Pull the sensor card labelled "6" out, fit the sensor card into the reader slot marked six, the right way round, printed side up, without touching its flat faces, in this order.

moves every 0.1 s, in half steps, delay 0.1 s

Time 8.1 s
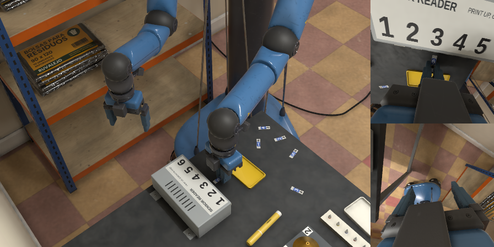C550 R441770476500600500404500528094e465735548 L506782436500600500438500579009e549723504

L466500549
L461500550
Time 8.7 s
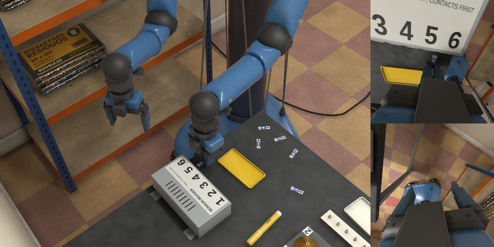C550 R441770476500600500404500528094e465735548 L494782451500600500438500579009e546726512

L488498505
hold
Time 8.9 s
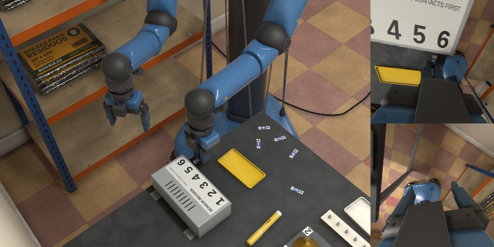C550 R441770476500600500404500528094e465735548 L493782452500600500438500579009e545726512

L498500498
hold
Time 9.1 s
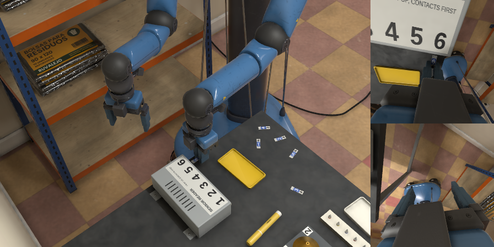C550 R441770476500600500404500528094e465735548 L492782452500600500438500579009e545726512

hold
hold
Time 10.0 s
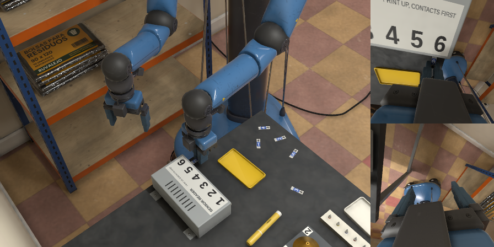C550 R441770476500600500404500528094e465735548 L491782451500600500438500579009e544725511

L496498496
L495498494
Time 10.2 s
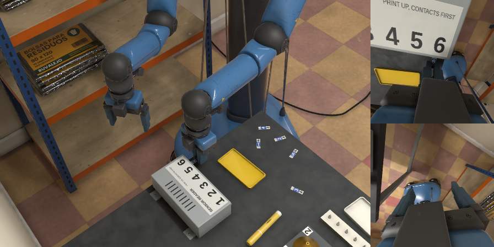C550 R441770476500600500404500528094e465735548 L491782451500600500438500579009e544725511

L493498495
R500500500 L493498495
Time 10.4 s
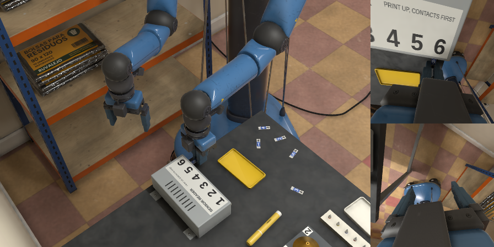C550 R441770476500600500404500528094e465735548 L491782450500600500438500579009e543724510

L494498497
hold
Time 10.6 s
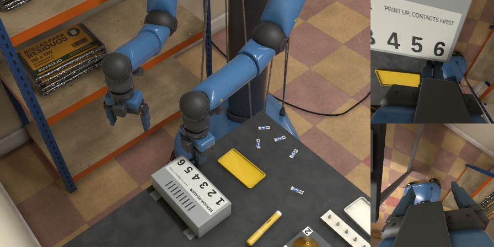C550 R441770476500600500404500528094e465735548 L490782450501600500438500579009e543724510

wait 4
L500498500
hold
L500498502
hold
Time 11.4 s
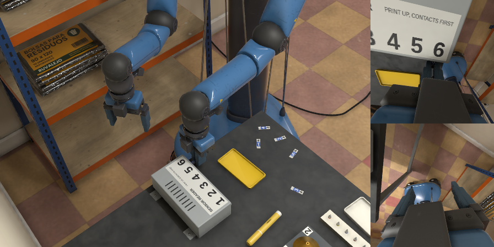C550 R441770476500600500404500528094e465735548 L490782450500600500438500579009e543724510

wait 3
L500498500
L498498500500500500515
hold
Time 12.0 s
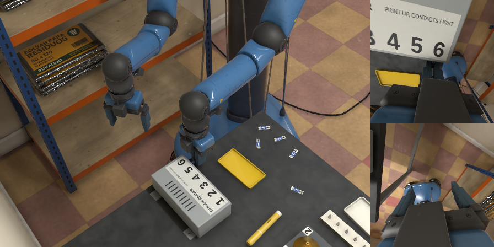C550 R441770476500600500404500528094e465735548 L490782450500600500438500579009e543724510

hold
hold
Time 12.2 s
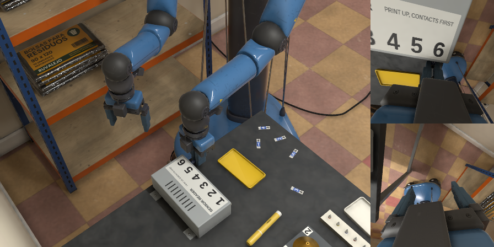C550 R441770476500600500404500528094e465735548 L490782450501600500438500579009e542724510

hold
L500500500
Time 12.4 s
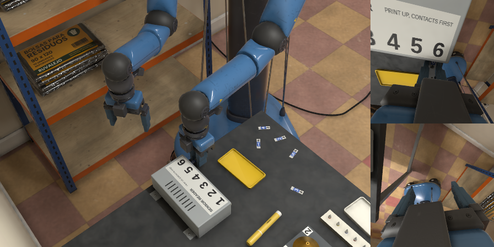C550 R441770476500600500404500528094e465735548 L490782450500600500438500579024e542724510

hold
L502492500
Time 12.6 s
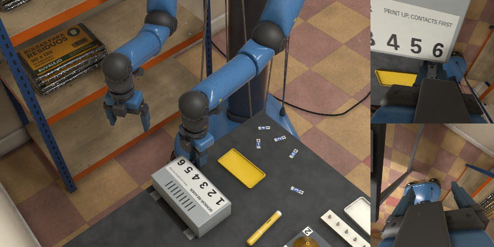C550 R441770476500600500404500528094e465735548 L490782450500600500438500579024e542724510

L502482502
L504468504
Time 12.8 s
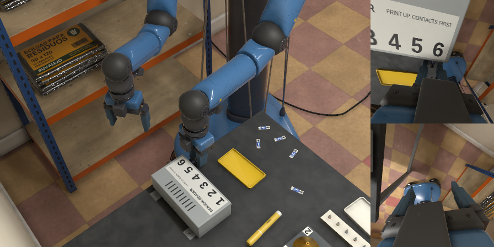C550 R441770476500600500404500528094e465735548 L490780450500600500438500579024e543724510

L504454504500500500540
L507442505500500500540
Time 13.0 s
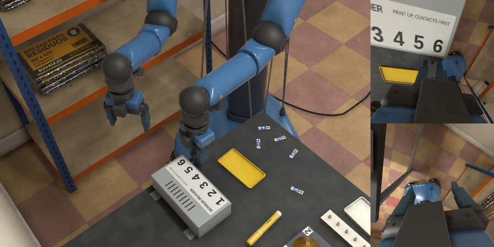C550 R441770476500600500404500528094e465735548 L490775450500600500438500579024e543724510

L507434505500500500540
L507440505500500500540
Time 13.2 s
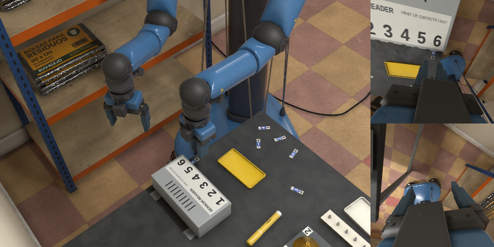C550 R441770476500600500404500528094e465735548 L491767451500600500438500579026e543724510

L506452503502500500540
L504468502502500500529
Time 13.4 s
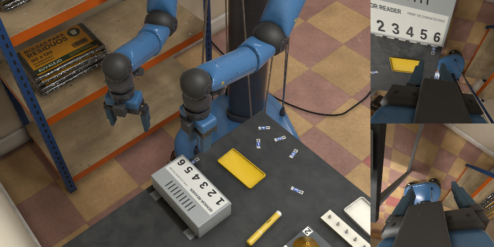C550 R441770476500600500404500528094e465735548 L492762451500600500438500579055e543724510

L502480502
L500492502
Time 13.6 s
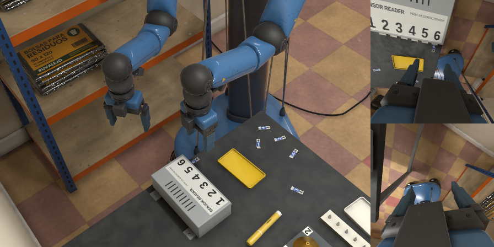C550 R441770476500600500404500528094e465735548 L492760452500600500438500579064e543723509

hold
hold
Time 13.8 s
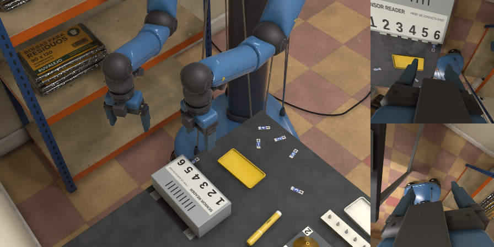C550 R441770476500600500404500528094e465735548 L492759452500600500438500579070e542723509

hold
L500498500
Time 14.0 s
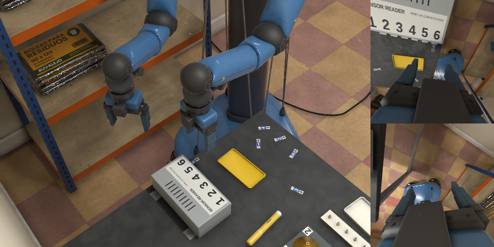C550 R441770476500600500404500528094e465735548 L492759452500600500438500579070e542723509

hold
hold
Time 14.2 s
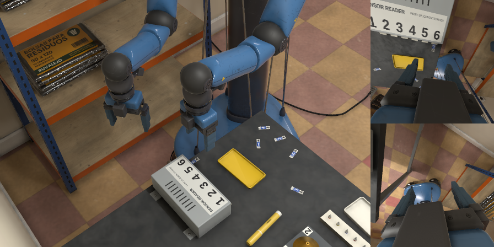C550 R441770476500600500404500528094e465735548 L492759452500600500438500579070e542723509

hold
hold
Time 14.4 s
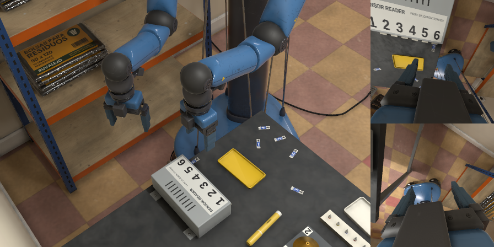C550 R441770476500600500404500528094e465735548 L492759452500600500438500579070e542723509

hold
hold
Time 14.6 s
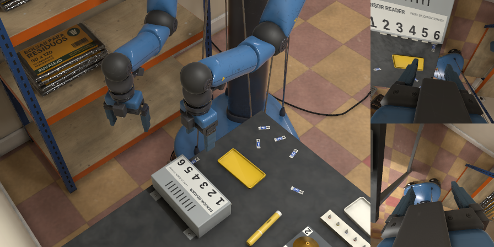C550 R441770476500600500404500528094e465735548 L492759452500600500438500579070e542723509

done
